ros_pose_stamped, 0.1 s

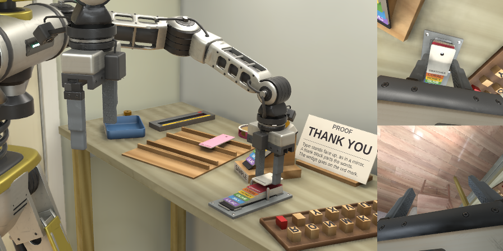R 351 -305 329, 0 0 -100, 0 100 0, 110. L 564 225 55, -1 0 -100, 78 -63 -1, 45. Base. Camera 674 -1071 608, -22 92 -32, 97 23 1
right_pose: {position: {x: 0.3513, y: -0.3055, z: 0.3293}, orientation: {x: 0.000, y: 1.000, z: 0.000, w: 0.000}}
right_gripper: {position: 0.1100}
left_pose: {position: {x: 0.5638, y: 0.2249, z: 0.0554}, orientation: {x: -0.902, y: -0.432, z: 0.004, w: 0.002}}
left_gripper: {position: 0.0453}
base: {forward: 0.0000, left: 0.0000, turn_left: 0.000}

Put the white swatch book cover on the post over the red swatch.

left_pose: {position: {x: 0.5638, y: 0.2249, z: 0.0484}, orientation: {x: -0.902, y: -0.432, z: 0.003, w: 0.002}}
left_gripper: {position: 0.0442}
base: {forward: -0.0001, left: 0.0000, turn_left: 0.000}
